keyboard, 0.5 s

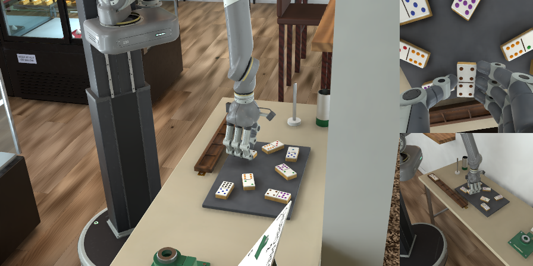R 92 897 1517, 0 100 0, -55 0 -83, 31, tips 0 -28 175, 30 26 178, 0 26 178, -30 26 178. Base. Camera 963, -3 48 88, 100 6 0

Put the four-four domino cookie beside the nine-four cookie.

> a11 r28 w113 q38 x15
